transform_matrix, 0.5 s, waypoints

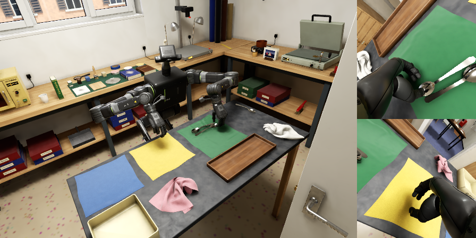R 411 -297 82, -9 0 -100, 100 0 -9, 26, tips 15 26 124, 23 67 125, 6 67 125, -10 40 66, -21 39 60. L 513 57 45, -30 5 -95, -95 7 31, 25, tips 15 -26 124, 24 -66 125, 7 -66 125, -10 -40 66, -21 -39 59. Base. Camera 1325 -757 823, -71 46 -54, 58 81 -8
right matrix: -0.004 0.996 -0.092 0.411 1.000 0.004 0.001 -0.297 0.001 -0.092 -0.996 0.082; gripper: 0.026; thumb: 0.015 0.026 0.124; index: 0.023 0.067 0.125; middle: 0.006 0.067 0.125; ring: -0.010 0.040 0.066; little: -0.021 0.039 0.060
left matrix: -0.086 -0.949 -0.303 0.513 -0.996 0.075 0.049 0.057 -0.024 0.306 -0.952 0.045; gripper: 0.025; thumb: 0.015 -0.026 0.124; index: 0.024 -0.066 0.125; middle: 0.007 -0.066 0.125; ring: -0.010 -0.040 0.066; little: -0.021 -0.039 0.059
base: 0.000 0.000 0.000

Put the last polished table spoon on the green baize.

right matrix: -0.004 0.996 -0.092 0.411 1.000 0.004 0.000 -0.297 0.001 -0.092 -0.996 0.082; index: 0.024 0.068 0.125; little: -0.021 0.039 0.059
left matrix: -0.371 -0.912 -0.176 0.521 -0.928 0.364 0.072 0.133 -0.001 0.190 -0.982 0.074; index: 0.024 -0.067 0.125; ring: -0.010 -0.040 0.065; little: -0.022 -0.039 0.059
